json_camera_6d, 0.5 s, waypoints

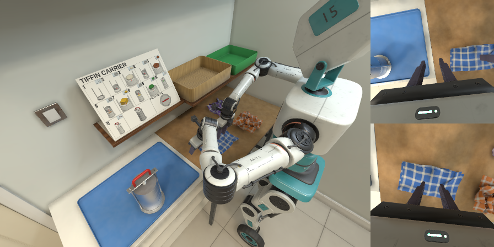R 228 73 1091, -2 68 74, 71 -51 49, 48. L 52 141 932, -19 52 83, 71 -51 49, 46. Base. Camera 900, -5 -73 -69
{"right": {"position": [0.228, 0.073, 1.091], "rotation": [-0.705, -0.534, 0.467, 0.709, -0.508, 0.489], "gripper": 0.048}, "left": {"position": [0.052, 0.141, 0.932], "rotation": [-0.678, -0.682, 0.274, 0.710, -0.511, 0.485], "gripper": 0.046}, "base": [0.000, 0.000, 0.000]}

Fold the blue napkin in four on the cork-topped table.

{"right": {"position": [0.228, 0.073, 1.091], "rotation": [-0.705, -0.534, 0.467, 0.709, -0.508, 0.489], "gripper": 0.048}, "left": {"position": [0.053, 0.141, 0.933], "rotation": [-0.678, -0.682, 0.274, 0.710, -0.511, 0.485], "gripper": 0.046}, "base": [-0.018, 0.001, -0.151]}
